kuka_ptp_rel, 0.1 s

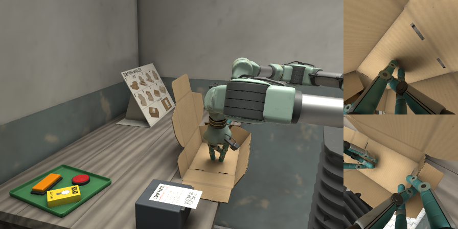R joints 86 42 -80 92 -110 84 -72, 582 -152 923, 21 41 -89, 16 -91 -39, 32, tips 0 31 132, 14 15 153, -17 12 154. L joints 96 19 -107 88 -99 68 133, 544 4 844, 7 -29 -95, 8 96 -28, 29, tips 0 -33 130, 12 -12 156, -15 -8 155. Torso joints 285. Base. Camera 277 908 1286, 42 -86 -29, -90 -44 0

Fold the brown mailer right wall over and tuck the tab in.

R: PTP_REL {A1 1.29, A2 -1.72, A3 -2.50, A4 0.61, A5 -3.21, A6 1.61, A7 1.72}
R: GRIP(35.9)
R: SET_thumb({thumb_x 0.0, thumb_y 2.1, thumb_z -2.3})
R: SET_middle({middle_x 0.5, middle_y -0.9, middle_z 1.1})
L: PTP_REL {A1 0.01, A2 0.03, A3 0.00, A4 0.05, A5 -0.01, A6 -0.01, A7 0.03}
L: GRIP(38.0)
